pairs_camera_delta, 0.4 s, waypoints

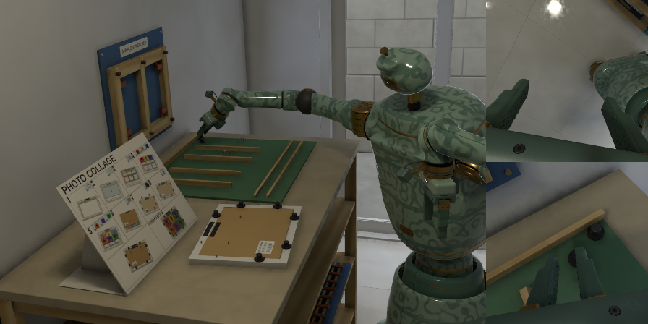R -158 -119 2465, -52 54 66, 60 -33 73, 21. L 442 142 1450, 5 94 34, -4 -34 94, 86. Base. Camera 791, -6 -94 -35

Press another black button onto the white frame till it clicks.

R: position x=-2 y=+10 z=+15 rotation rx=+0.5 ry=+0.4 rz=+0.2 | L: position x=+0 y=+0 z=+0 | base forward=+0 left=+0 turn_left=+0.0
